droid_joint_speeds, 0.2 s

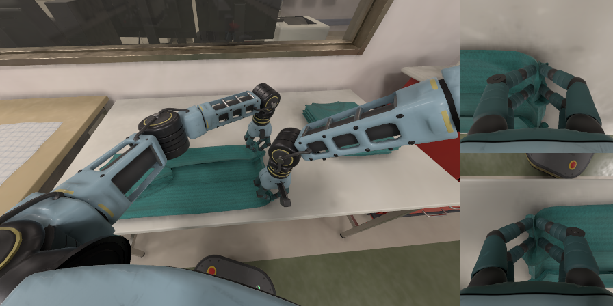R joints 134 5 -139 115 -52 42 141, 377 -44 41, 0 0 -100, -35 94 0, 0, tips 18 -10 128, 19 6 127, -19 9 128, -19 -9 128. L joints 80 6 -80 55 -104 91 -22, 569 27 40, 0 0 -100, 34 -94 0, 1, tips 19 10 128, 19 -7 127, -19 -8 128, -19 9 128. Torso joints 565. Base. Head 15 50. Camera 129 20 510, 62 17 -77, 26 -97 0

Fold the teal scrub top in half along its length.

[0.16, 0.04, 0.22, -0.03, 0.18, 0.25, -0.02, 1.00, 0.000, 0.000, 0.000, 0.000, 0.000, 0.000, 0.000, 0.000, 0.000, 0.000, 0.000, 0.000, 0.12, 0.22, 0.08, 0.32, 0.10, 0.19, 0.09, 1.00, 0.000, 0.000, 0.000, 0.000, 0.000, 0.000, 0.000, 0.000, 0.000, 0.000, 0.000, 0.000, 0.000, 0.000, 0.000, 0.00, 0.00, 0.00]
